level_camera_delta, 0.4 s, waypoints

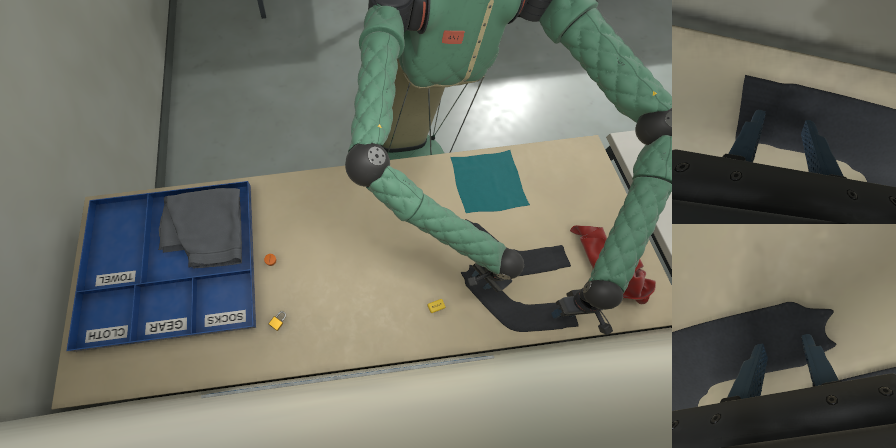R 471 1206 276, 0 100 0, -60 0 80, 41. L 721 1205 161, 1 99 -13, -100 0 -9, 44. Base. Camera 1237, -2 93 37, 100 2 0

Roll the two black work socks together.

R501517501500499500500 L501516496500500500500 B500501500
